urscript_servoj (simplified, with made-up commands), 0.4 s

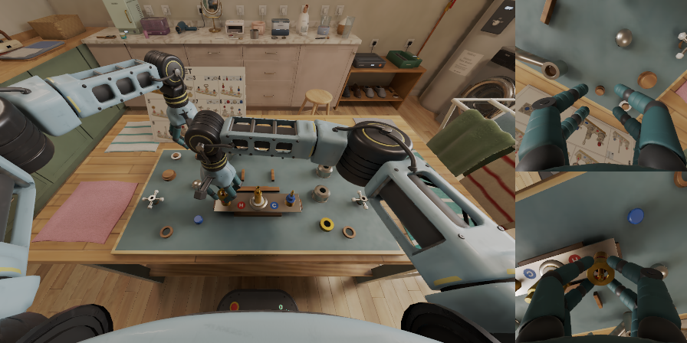R joints 87 -1 -88 84 -93 91 -167, 400 100 98, -1 0 -100, 30 95 0, 16, tips 18 -17 130, 19 16 130, -19 16 130, -19 -18 130. L joints 105 33 -107 69 -75 86 155, 581 220 147, 0 0 -100, -53 85 0, 34, tips 19 25 131, 19 -25 131, -19 -25 131, -19 25 131. Torso joints 700. Base. Head 0 51. Camera 131 1 534, 63 0 -78, 0 -100 0
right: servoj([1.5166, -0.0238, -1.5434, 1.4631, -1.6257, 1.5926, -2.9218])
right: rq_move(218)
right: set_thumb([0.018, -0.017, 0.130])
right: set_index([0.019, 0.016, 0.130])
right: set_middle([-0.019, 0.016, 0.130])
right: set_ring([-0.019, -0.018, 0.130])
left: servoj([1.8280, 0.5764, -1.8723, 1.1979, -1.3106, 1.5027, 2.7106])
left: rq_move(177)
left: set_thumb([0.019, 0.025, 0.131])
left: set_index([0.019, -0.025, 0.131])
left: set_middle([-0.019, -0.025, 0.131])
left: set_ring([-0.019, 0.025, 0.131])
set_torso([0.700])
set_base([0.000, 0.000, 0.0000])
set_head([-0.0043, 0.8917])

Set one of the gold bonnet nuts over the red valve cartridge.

right: servoj([1.4901, -0.0243, -1.5706, 1.4575, -1.6485, 1.5630, -2.9255])
right: rq_move(253)
right: set_thumb([0.018, -0.013, 0.129])
right: set_index([0.020, 0.010, 0.128])
right: set_middle([-0.018, 0.007, 0.126])
right: set_ring([-0.018, -0.007, 0.127])
left: rq_move(178)
set_base([0.000, 0.000, 0.0001])
